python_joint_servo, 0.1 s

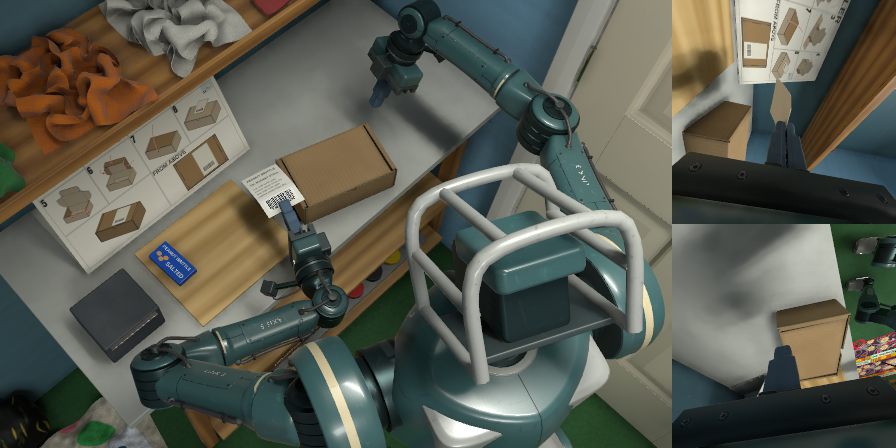R joints 85 17 -81 40 100 -85 -73, 631 -132 146, -2 34 -94, -100 -9 -1, 0. L joints 50 42 -96 124 -45 -87 8, 471 124 141, 100 -1 1, -1 0 100, 0. Torso joints 341. Base. Camera -180 341 1360, 42 -21 -88, -39 -92 3
right.servo_j([1.492, 0.297, -1.412, 0.706, 1.743, -1.490, -1.274])
right.gripper.move(0.000)
left.servo_j([0.866, 0.727, -1.667, 2.167, -0.779, -1.515, 0.147])
left.gripper.move(0.000)
torso.move(0.341)
base.move(0.000, 0.000, 0.000)

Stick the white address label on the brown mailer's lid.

right.servo_j([1.492, 0.298, -1.412, 0.707, 1.744, -1.490, -1.274])
left.servo_j([0.894, 0.565, -1.643, 2.052, -0.723, -1.492, 0.109])
